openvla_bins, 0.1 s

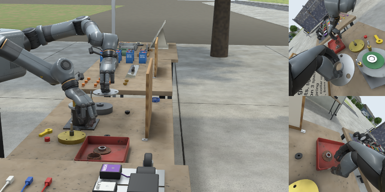R -225 99 1420, -1 96 27, 77 18 -62, 30, tips 17 23 123, 26 70 124, 6 70 124, -13 40 67. L -172 -36 1654, 0 97 26, -3 -26 97, 33, tips 16 -25 123, 26 -74 125, 6 -73 124, -14 -42 57. Base. Camera 591, 1 -96 -27

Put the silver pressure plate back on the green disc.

128 128 128 128 128 128 80 128 128 128 128 128 128 128 128 128 128 128 128 112 120 129 128 128 128 47 128 128 128 128 128 128 128 128 128 128 128 128 128 128 128
